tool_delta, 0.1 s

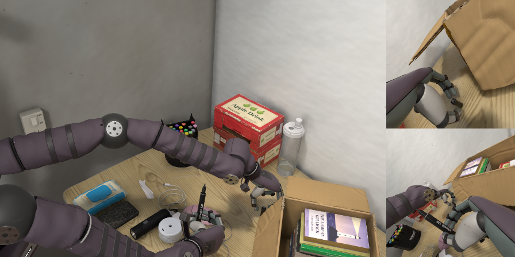R 29 830 744, -22 36 91, 96 22 15, 9, tips 15 30 140, 23 54 141, 6 54 140, -9 37 58, -23 36 52. L 247 975 911, 0 100 0, -100 0 -3, 29, tips 15 -20 139, 24 -63 141, 6 -64 141, -9 -32 70, -22 -32 63. Camera 1016, 1 58 81, 100 -1 0

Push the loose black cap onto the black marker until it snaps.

R500500500500500500491t501513496i499493497m500494497r500499500l500499500 L500500500500500500494t500496501i500506500m500505500r500500500l500500500
